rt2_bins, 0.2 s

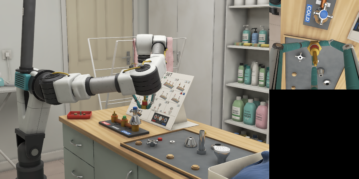R 468 -254 1036, 0 0 -100, 93 -36 0, 29, tips 0 -20 198, 18 11 199, -19 11 199. Base. Camera -575 -1607 1430, 58 79 -18, 81 -59 -1

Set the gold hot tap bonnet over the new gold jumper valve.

0 131 169 129 127 128 149 235 128 128 128 128 128 128 128 128 128 128 128 128
